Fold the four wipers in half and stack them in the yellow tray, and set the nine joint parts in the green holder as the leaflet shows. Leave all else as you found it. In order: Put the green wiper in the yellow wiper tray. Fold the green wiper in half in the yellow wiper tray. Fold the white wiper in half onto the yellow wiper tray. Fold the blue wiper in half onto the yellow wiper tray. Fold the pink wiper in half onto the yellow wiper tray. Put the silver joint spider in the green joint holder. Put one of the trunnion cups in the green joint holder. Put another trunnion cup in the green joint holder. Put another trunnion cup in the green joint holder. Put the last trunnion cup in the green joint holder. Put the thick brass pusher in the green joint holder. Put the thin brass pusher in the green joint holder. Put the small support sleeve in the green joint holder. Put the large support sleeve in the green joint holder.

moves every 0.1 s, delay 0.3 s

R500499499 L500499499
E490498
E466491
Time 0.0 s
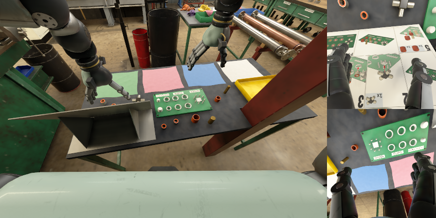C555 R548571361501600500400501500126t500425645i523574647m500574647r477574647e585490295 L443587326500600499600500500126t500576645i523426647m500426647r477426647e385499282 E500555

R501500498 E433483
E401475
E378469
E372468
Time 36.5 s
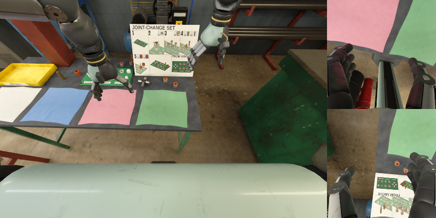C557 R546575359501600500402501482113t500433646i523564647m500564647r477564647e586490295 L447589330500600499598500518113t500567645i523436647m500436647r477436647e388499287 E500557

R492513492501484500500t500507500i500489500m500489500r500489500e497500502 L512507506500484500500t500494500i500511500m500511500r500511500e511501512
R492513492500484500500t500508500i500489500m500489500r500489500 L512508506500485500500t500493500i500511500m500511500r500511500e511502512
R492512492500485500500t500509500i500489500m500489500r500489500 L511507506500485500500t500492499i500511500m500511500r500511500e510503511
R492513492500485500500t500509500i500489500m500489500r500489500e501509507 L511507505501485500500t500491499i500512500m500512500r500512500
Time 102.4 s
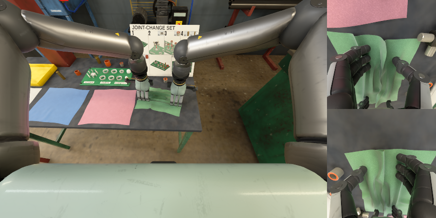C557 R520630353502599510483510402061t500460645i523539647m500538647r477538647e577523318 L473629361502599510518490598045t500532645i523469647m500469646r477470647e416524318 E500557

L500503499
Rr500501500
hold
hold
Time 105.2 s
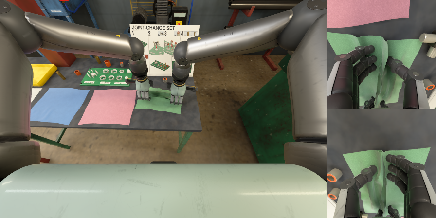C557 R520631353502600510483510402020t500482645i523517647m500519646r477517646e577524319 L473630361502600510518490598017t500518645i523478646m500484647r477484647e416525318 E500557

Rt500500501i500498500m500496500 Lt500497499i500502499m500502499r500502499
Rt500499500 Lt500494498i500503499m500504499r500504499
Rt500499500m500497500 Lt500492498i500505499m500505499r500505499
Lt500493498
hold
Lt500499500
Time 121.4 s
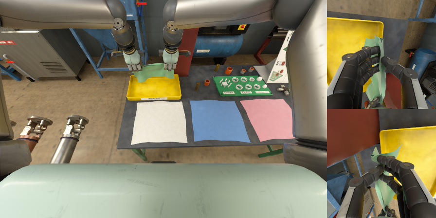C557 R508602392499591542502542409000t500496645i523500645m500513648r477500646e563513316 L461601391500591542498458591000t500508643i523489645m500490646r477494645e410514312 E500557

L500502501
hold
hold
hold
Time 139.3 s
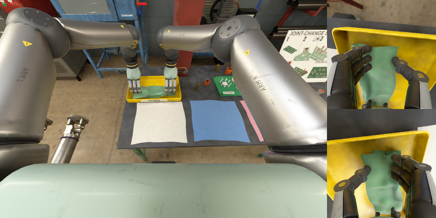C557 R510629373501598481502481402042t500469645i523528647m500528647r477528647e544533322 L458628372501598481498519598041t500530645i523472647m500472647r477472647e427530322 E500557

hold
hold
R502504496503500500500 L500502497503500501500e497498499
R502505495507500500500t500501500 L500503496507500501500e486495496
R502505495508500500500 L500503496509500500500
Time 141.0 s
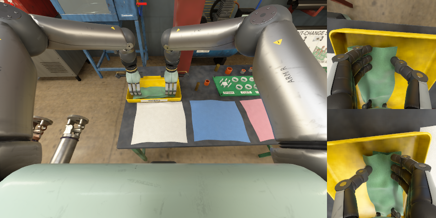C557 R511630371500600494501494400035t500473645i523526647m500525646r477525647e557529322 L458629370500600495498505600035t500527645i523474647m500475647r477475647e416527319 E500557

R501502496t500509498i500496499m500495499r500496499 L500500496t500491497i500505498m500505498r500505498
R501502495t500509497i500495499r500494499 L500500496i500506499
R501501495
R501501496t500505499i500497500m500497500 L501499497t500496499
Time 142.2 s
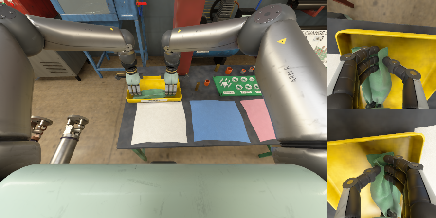C557 R511630368500600494501494400006t500490642i523513645m500513646r477512645e558529322 L458629367500600494498506600006t500511642i523487645m500487645r477487645e415527318 E500557

Rt500498501r500501501 L501500499i500499501r500499501
Rt500498501i500501501m500501501 Lt500502501
Rt500498501 Lt500502501
Rt500498501 Lt500502501
hold
Rt500498501
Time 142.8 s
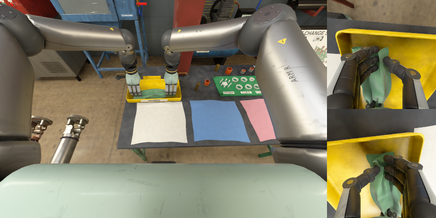C557 R511630368500600494501494400008t500488644i523513646m500514646r477513646e558529322 L458629367500600494498506600007t500513644i523487646m500488646r477487646e415527318 E500557

hold
Lt500502501
Lm500499501
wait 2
L500501500t500494499i500502500m500506498r500502500
Lt500493498
Lt500493498
Lt500493498i500502501m500505498r500502501
Lt500493498i500502501r500502501
Lt500493498m500505498
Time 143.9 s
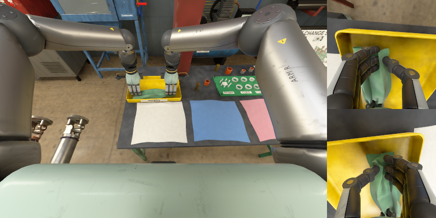C557 R511630368500600494501494400009t500487644i523513646m500513646r477513646e558529322 L458629367500600494498506600003t500510644i523488646m500490646r477488646e415527319 E500557

Li500503500r500503500
hold
hold
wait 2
Rt500507498i500498501m500494498r500498501
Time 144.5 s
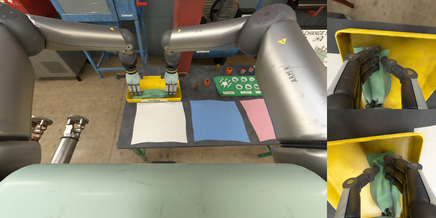C557 R511630368500600494501494400009t500487644i523513646m500513646r477513646e558529322 L458629368500600494498506600000t500507643i523491647m500489646r477491647e415527319 E500557

hold
Rt500507498
Rt500507498i500498501m500495498r500497500
Rt500507498m500495498r500497500
Rt500506498i500497501m500495498
R501502499i500497500m500495498 Lt500494497
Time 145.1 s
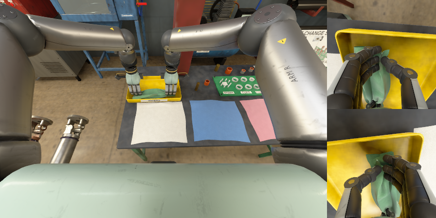C557 R511630368500600494501494400000t500492643i523512646m500509645r477511647e558529322 L458629368500600494498506600000t500507643i523492647m500489646r477491647e415527319 E500557

Rr500499499
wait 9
R501501499 L500500499
R501500499 L500499499
R501498499 L500497499
R501496499 L501495499
R500494499 L501494498
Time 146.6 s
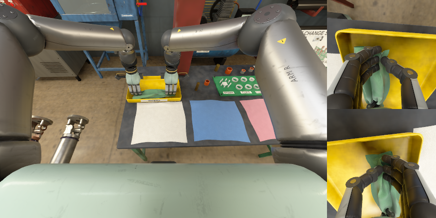C557 R511630368501600494501494400000t500495643i523509647m500508645r477509646e558529322 L458629368500600494498506600000t500507643i523492647m500489646r477491647e415527319 E500557

R500493498 L501492498
R500491498 L500491499
R501490499 L500490499
R501489499 L500489499
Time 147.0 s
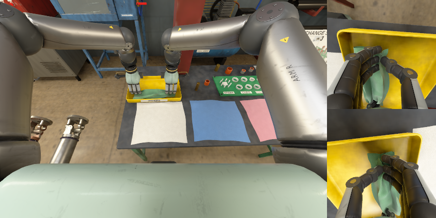C557 R511628368500600494501494400000t500495643i523508647m500508645r477509646e559528321 L458627367500600494498506600000t500507643i523492647m500489646r477492647e415526318 E500557

R500488499 L501488499
R500488499 L501488499
R500489499 L501489499
R501493499 L501493499
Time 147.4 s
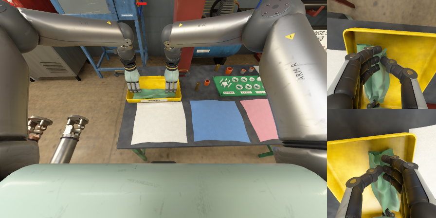C557 R511625368500600494501494400000t500495643i523508647m500508645r477509646e559526321 L458624367500600494498506600000t500507643i523492647m500489646r477492647e415524317 E500557

L500497498
hold
hold
R500499498
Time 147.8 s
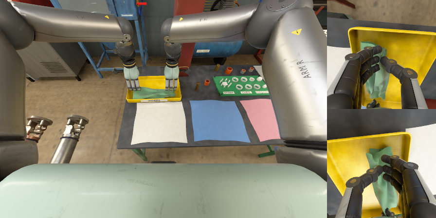C557 R511621368500600494501494400000t500495643i523508647m500508645r477509646e559523320 L458620367500600494498506600000t500506643i523492647m500489646r477492647e415522317 E500557

L501499499
hold
hold
hold
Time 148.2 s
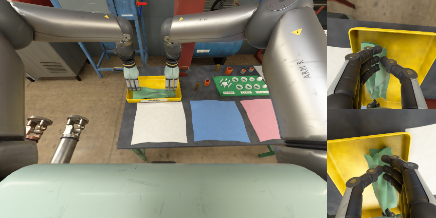C557 R511621368500600494501494400000t500495643i523508647m500508645r477509646e559523320 L458619367500600494498506600000t500506643i523492647m500489646r477492647e415522316 E500557

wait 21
R500500499t500493502i500502500m500502502r500502500
R498501499501499500500t500490502i500505500m500505502r500505500
R496502500502499500500t500487502i500509500m500509501r500509500
R495502500503500500500t500487502i500511500m500511501r500511501
R496503499503500500500t500487501i500512500m500512500r500512500
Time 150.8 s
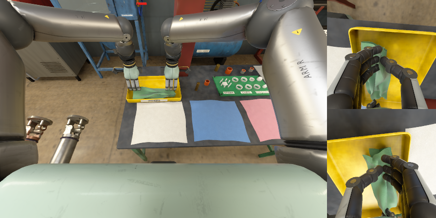C557 R511621368500600494501494400000t500494643i523509647m500509645r477509646e559523320 L458619367500600494498506600000t500506643i523492647m500489646r477492647e415522316 E500557

R498503499502500501500t500487500i500512500m500512500r500512500
R499503499t500488500i500511500m500511500r500511500
R500503499501500500500m500507500r500507500
R500504499
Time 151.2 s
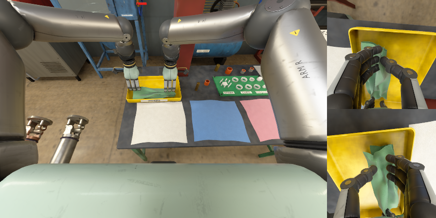C557 R508622368500600497502497400025t500478645i523521647m500521647r477521647e559524321 L458620367500600494498506600000t500506643i523492647m500489646r477492647e415522316 E500557

R500505499
R501505499
R501505499
R501505499
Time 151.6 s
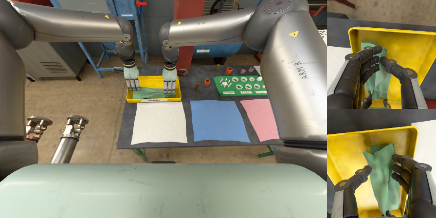C557 R508624369500600498502498400043t500469645i523530647m500529647r477529647e559525321 L458620367500600494498506600000t500506643i523492647m500489646r477492647e415522316 E500557

R501505498
R501504498
R501504499
R500504499
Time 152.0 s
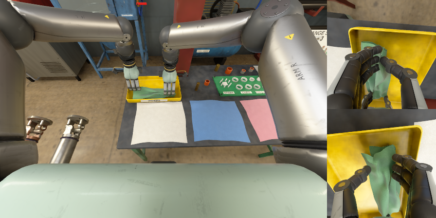C557 R508627369500600498502498400044t500468645i523530647m500530647r477530647e559527321 L458620367500600494498506600000t500506643i523492647m500489646r477492647e415522316 E500557

R500503499
hold
hold
R501500498
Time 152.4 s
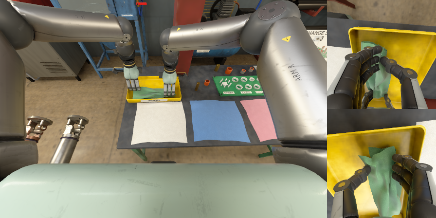C557 R508629369500600498502498400044t500468645i523530647m500530646r477530647e559528322 L458620367500600494498506600000t500506643i523492647m500489646r477492647e415522316 E500557

hold
hold
hold
hold
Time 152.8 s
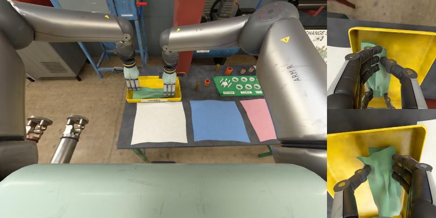C557 R508629368500600498502498400044t500468645i523530647m500530646r477530647e559528322 L458620367500600494498506600000t500506643i523492647m500489646r477492647e415522316 E500557

hold
R501501499
R501502499
R501503500
R501503500
hold
Rm500501501
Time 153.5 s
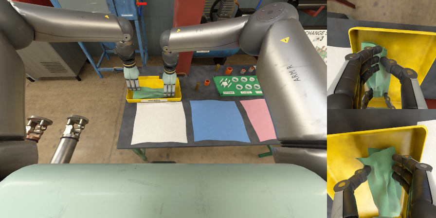C557 R508630369500600498502498400044t500468645i523530647m500530646r477530647e559529322 L458620367500600494498506600000t500506643i523492647m500489646r477492647e415522317 E500557

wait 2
R501502499501500500500t500504500i500496500m500497500r500496500
Rt500508500i500493500m500493500r500493500
Rt500511500i500490500m500490500r500490500
Rt500512500i500488500m500488500r500488500
